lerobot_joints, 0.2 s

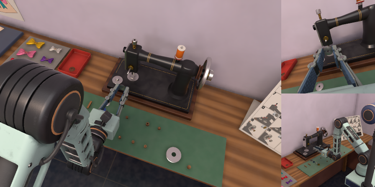R joints 5 52 2 133 -2 -88 -2, 618 -22 135, 99 -2 -12, -2 -100 0, 26. Torso joints 378. Base. Camera 244 -183 750, 53 12 -84, 31 -95 6
{"j1.pos": 5.3, "j2.pos": 51.6, "j3.pos": 2.3, "j4.pos": 133.0, "j5.pos": -2.3, "j6.pos": -87.8, "j7.pos": -1.8, "grip.pos": 19, "t1.pos": 378.0, "forward.pos": 0.0, "left.pos": 0.0, "turn_left.pos": 0.0}

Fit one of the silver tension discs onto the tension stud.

{"j1.pos": 5.1, "j2.pos": 55.7, "j3.pos": 2.2, "j4.pos": 130.2, "j5.pos": -3.0, "j6.pos": -94.6, "j7.pos": -1.9, "grip.pos": 0, "t1.pos": 378.0, "forward.pos": 0.0, "left.pos": 0.0, "turn_left.pos": 0.0}
